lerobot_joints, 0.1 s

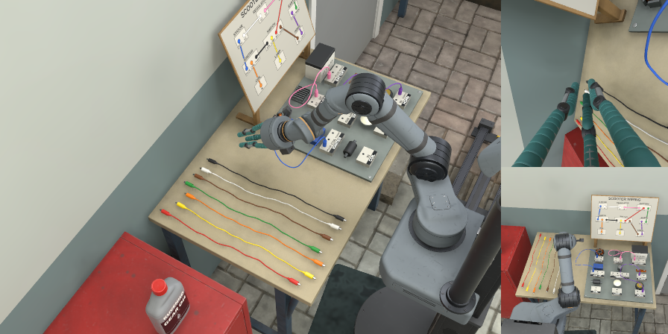R joints 54 -67 37 113 32 -25 -152, 718 -44 123, 77 2 -64, -38 -79 -48, 24. Torso joints 770. Base. Camera 2 911 1653, 34 -46 -82, -85 -52 -6
{"j1.pos": 54.3, "j2.pos": -67.3, "j3.pos": 36.8, "j4.pos": 112.8, "j5.pos": 31.9, "j6.pos": -24.5, "j7.pos": -151.8, "grip.pos": 18, "t1.pos": 770.1, "forward.pos": 0.0, "left.pos": 0.0, "turn_left.pos": 0.0}

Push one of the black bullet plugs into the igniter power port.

{"j1.pos": 49.8, "j2.pos": -66.7, "j3.pos": 47.2, "j4.pos": 109.0, "j5.pos": 34.3, "j6.pos": -35.5, "j7.pos": -151.5, "grip.pos": 18, "t1.pos": 770.2, "forward.pos": -0.1, "left.pos": -0.1, "turn_left.pos": 0.0}
